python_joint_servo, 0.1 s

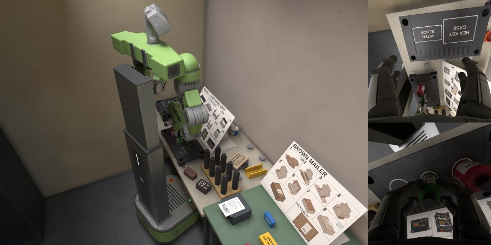R joints -70 -49 60 77 31 -109 48, 179 28 818, 6 -3 -100, 54 84 0, 23, tips 19 -19 146, 18 20 146, -18 19 146, -18 -20 146. L joints 30 -34 84 64 117 152 -118, 385 372 1000, 0 0 -100, 91 -43 0, 126, tips 18 74 147, 18 -74 147, -18 -74 147, -18 74 147. Torso joints 793. Base. Camera -624 -1076 2022, 48 62 -62, 78 -63 -3
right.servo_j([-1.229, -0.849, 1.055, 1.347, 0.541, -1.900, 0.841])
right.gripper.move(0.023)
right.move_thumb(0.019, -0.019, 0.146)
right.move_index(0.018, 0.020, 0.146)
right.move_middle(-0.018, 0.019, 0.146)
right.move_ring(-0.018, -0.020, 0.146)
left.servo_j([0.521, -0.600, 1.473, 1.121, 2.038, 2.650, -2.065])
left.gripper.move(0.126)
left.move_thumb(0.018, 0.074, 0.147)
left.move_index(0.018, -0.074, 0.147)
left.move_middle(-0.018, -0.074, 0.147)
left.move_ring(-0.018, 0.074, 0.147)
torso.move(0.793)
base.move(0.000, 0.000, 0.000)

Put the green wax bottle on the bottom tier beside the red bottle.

right.servo_j([-1.232, -0.850, 1.056, 1.346, 0.541, -1.900, 0.845])
right.gripper.move(0.025)
right.move_index(0.018, 0.022, 0.146)
right.move_middle(-0.018, 0.021, 0.146)
right.move_ring(-0.018, -0.021, 0.146)
